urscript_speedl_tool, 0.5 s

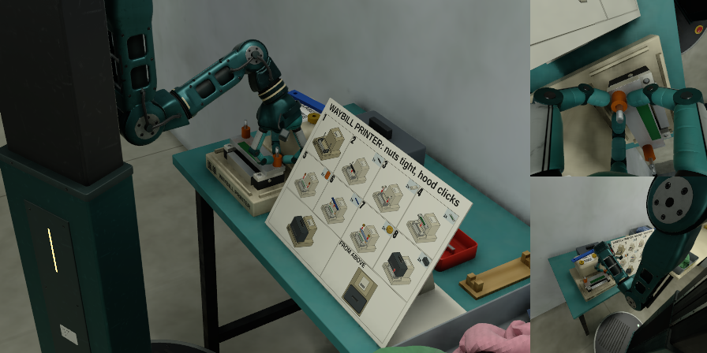R 28 898 1419, -2 100 2, -91 -3 42, 25, tips 0 -21 136, 18 10 136, -18 10 136. Base. Camera 994, 0 55 83, 100 0 0

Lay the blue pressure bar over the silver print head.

speedl(in_tool([-0.087, -0.011, -0.135, 0.01, 0.01, -0.06]), a=5)
rq_move(178)
set_thumb([0.000, -0.019, 0.000])
set_index([0.017, 0.010, 0.000])
set_middle([-0.017, 0.010, 0.000])
set_base([0.000, 0.000, 0.000])
